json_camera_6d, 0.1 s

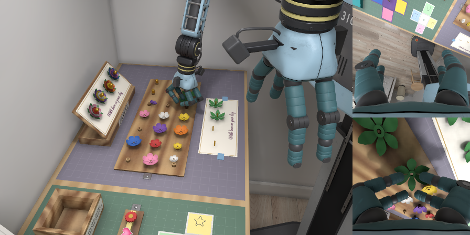R 23 -43 1171, -8 84 54, 71 43 -56, 23, tips 19 -19 109, 19 21 110, -19 13 107, -19 -13 107. L 143 3 434, 2 78 62, -20 -60 77, 112, tips 19 66 131, 19 -66 131, -19 -66 131, -19 66 131. Base. Camera 715, -2 -78 -62
{"right": {"position": [0.023, -0.043, 1.171], "rotation": [0.703, -0.339, 0.625, 0.707, 0.429, -0.563], "gripper": 0.023, "thumb": [0.019, -0.019, 0.109], "index": [0.019, 0.021, 0.110], "middle": [-0.019, 0.013, 0.107], "ring": [-0.019, -0.013, 0.107]}, "left": {"position": [0.143, 0.003, 0.434], "rotation": [-0.979, 0.145, -0.145, -0.203, -0.603, 0.771], "gripper": 0.112, "thumb": [0.019, 0.066, 0.131], "index": [0.019, -0.066, 0.131], "middle": [-0.019, -0.066, 0.131], "ring": [-0.019, 0.066, 0.131]}, "base": [0.000, 0.000, 0.000]}

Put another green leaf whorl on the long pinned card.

{"right": {"position": [0.027, -0.063, 1.144], "rotation": [0.703, -0.340, 0.624, 0.707, 0.429, -0.563], "gripper": 0.008, "thumb": [0.019, -0.015, 0.107], "index": [0.019, 0.014, 0.106], "middle": [-0.019, 0.013, 0.107], "ring": [-0.019, -0.013, 0.107]}, "left": {"position": [0.144, 0.003, 0.434], "rotation": [-0.979, 0.143, -0.146, -0.204, -0.604, 0.771], "gripper": 0.112, "thumb": [0.019, 0.066, 0.131], "index": [0.019, -0.066, 0.131], "middle": [-0.019, -0.066, 0.131], "ring": [-0.019, 0.066, 0.131]}, "base": [0.000, 0.000, 0.000]}
